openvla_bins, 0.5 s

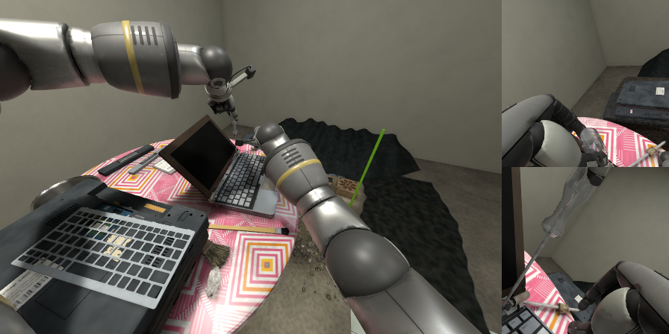R 19 -81 625, -12 46 88, 4 -88 47, 7, tips 13 25 105, 13 53 106, 6 37 62, -8 34 55, -18 33 50. L -61 -163 539, 28 59 75, 48 59 -65, 7, tips 18 -24 105, 14 -51 105, 5 -38 52, -9 -36 47, -18 -35 43. Camera 387, 0 -79 -61

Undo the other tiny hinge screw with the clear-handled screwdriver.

128 128 128 128 128 128 22 128 128 128 128 128 128 128 128 128 128 128 128 128 128 128 128 127 128 129 183 174 0 127 128 128 128 128 128 128 128 128 128 128 128 128 128 128
